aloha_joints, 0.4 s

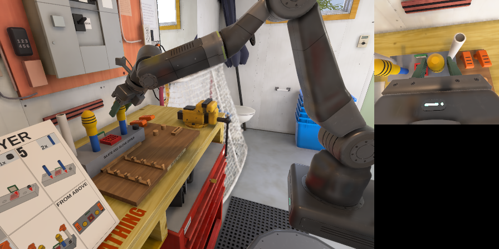R joints -20 42 69 -25 33 37, 732 146 159, 67 0 -74, -1 -100 0, 51. Torso joints 351. Base. Camera 244 637 376, 39 -83 -39, -91 -41 -3
[-0.356, 0.727, 1.209, -0.433, 0.575, 0.651, 0.46, 0.351, 0.000, 0.000, 0.000]

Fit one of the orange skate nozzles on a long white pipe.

[-0.358, 0.717, 1.219, -0.435, 0.575, 0.656, 0.48, 0.352, 0.000, 0.000, 0.000]
